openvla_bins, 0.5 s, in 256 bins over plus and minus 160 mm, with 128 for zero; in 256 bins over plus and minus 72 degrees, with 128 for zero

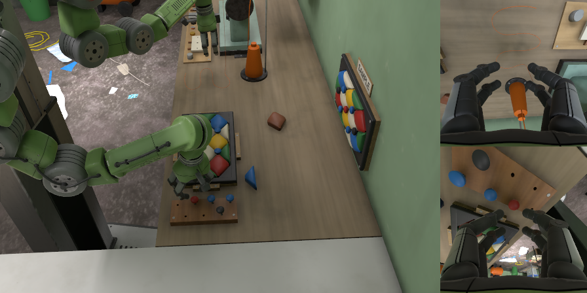R -81 112 1138, -6 57 82, -86 38 -33, 30, tips 18 -23 146, 18 23 147, -18 23 147, -18 -23 147. L -33 -374 1551, 13 68 72, -1 -73 68, 46, tips 18 31 146, 18 -31 147, -18 -31 146, -18 31 146. Base. Camera 1704, -6 -73 -68

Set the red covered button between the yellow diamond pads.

127 133 134 128 127 127 61 128 128 128 128 128 128 128 128 128 128 128 128 128 128 128 128 128 128 94 128 128 128 128 128 128 128 128 128 128 128 128 128 128 128
